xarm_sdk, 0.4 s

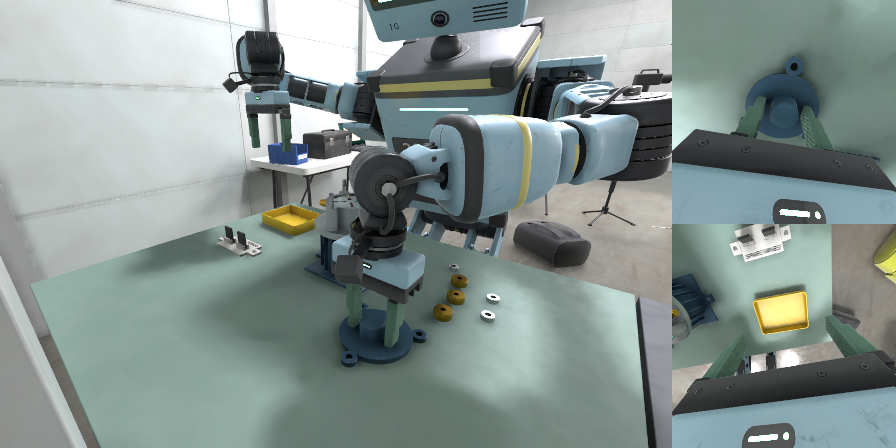R 429 -296 222, 0 0 -100, 0 -100 0, 110. L 619 146 23, 0 -1 -100, 0 -100 1, 50. Base. Camera 915 335 311, -71 -61 -36, -65 76 -1
right.set_servo_cartesian([428.6, -296.0, 221.9, -180.0, 0.0, 0.0])
right.set_gripper_position(850)
left.set_servo_cartesian([619.4, 145.9, 23.3, 179.5, -0.3, 0.2])
left.set_gripper_position(386)
base.move(0.0, 0.0, 0.0)

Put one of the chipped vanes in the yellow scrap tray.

right.set_servo_cartesian([428.6, -296.0, 222.0, -180.0, 0.0, 0.0])
left.set_servo_cartesian([618.6, 146.3, 73.2, 179.5, -0.3, 0.3])
base.move(0.0, -0.1, 0.0)
